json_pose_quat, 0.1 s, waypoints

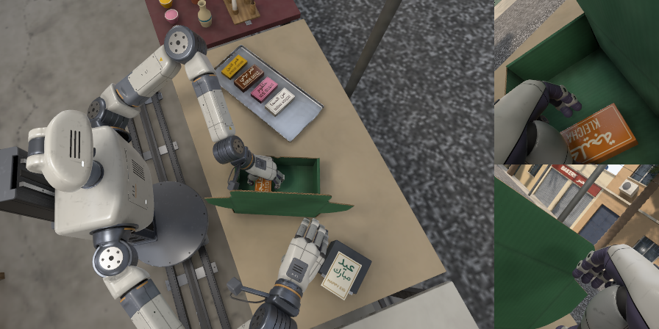R 563 -273 284, 35 43 -83, 52 65 56, 64, tips 15 7 124, 21 86 126, 4 87 125, -12 87 122, -27 89 109. L 520 -61 44, -4 -13 -99, -97 26 0, 69, tips 15 -5 125, 24 -89 126, 6 -89 125, -10 -41 65, -22 -40 59. Base. Camera 452 -320 1029, 2 32 -95, 98 -20 -4
{"right": {"position": [0.563, -0.273, 0.284], "rotation": [0.100, 0.320, 0.902, 0.274], "gripper": 0.064, "thumb": [0.015, 0.007, 0.124], "index": [0.021, 0.086, 0.126], "middle": [0.004, 0.087, 0.125], "ring": [-0.012, 0.087, 0.122], "little": [-0.027, 0.089, 0.109]}, "left": {"position": [0.520, -0.061, 0.044], "rotation": [0.055, 0.607, -0.791, 0.042], "gripper": 0.069, "thumb": [0.015, -0.005, 0.125], "index": [0.024, -0.089, 0.126], "middle": [0.006, -0.089, 0.125], "ring": [-0.010, -0.041, 0.065], "little": [-0.022, -0.040, 0.059]}, "base": [0.000, 0.000, 0.000]}

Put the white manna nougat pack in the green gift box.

{"right": {"position": [0.562, -0.274, 0.284], "gripper": 0.065, "ring": [-0.012, 0.088, 0.122], "little": [-0.028, 0.089, 0.109]}, "left": {"position": [0.520, -0.061, 0.074], "gripper": 0.070, "index": [0.024, -0.090, 0.126], "middle": [0.006, -0.090, 0.125], "ring": [-0.010, -0.041, 0.066]}}
